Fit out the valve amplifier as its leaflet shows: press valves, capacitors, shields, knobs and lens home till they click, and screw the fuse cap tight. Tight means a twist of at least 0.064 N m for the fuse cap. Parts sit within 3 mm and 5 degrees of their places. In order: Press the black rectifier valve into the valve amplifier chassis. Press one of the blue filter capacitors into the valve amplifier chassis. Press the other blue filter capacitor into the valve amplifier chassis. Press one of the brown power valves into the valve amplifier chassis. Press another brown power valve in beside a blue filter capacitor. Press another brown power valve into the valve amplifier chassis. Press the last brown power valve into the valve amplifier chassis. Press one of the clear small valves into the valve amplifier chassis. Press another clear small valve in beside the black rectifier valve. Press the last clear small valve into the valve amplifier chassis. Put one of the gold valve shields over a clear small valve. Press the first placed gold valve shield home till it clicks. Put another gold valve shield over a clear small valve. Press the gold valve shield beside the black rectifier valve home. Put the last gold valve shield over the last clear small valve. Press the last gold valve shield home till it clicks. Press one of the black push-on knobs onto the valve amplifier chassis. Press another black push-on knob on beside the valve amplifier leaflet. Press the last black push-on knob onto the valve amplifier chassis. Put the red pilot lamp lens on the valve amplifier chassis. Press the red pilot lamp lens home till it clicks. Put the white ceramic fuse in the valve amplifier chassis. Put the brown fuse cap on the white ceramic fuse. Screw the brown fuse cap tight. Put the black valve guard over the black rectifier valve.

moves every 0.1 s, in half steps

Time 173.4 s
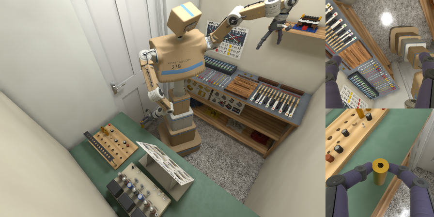C548 R434775467417556498514524596019t500483644i500519646e475688463 L658621489500600500405500470126t500575646i500426647e612589525

R421512459530482509500e456522506
R429510465527484506500t500534481i500448458e463520507
R444508472523488505500e475518509
R461504480516492504500e485514511
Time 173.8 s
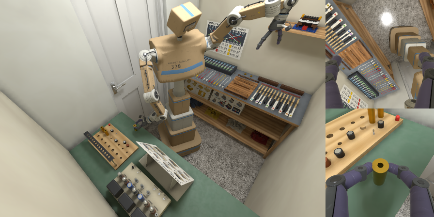C548 R420777459414551501504505600019t500483644i500518646e467692465 L658620489500600500405500470126t500575646i500426647e612589525

R475502488509494502500e492512509
R490500496e497506503
hold
R499498501
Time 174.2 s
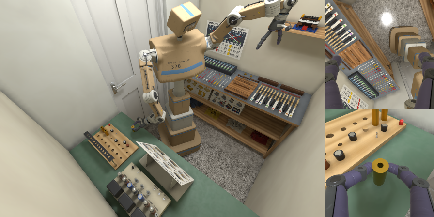C548 R417778458413550500501501600019t500483644i500518646e466693466 L658621489500600500405500470126t500575646i500426647e612589525

hold
hold
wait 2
R497496503
hold
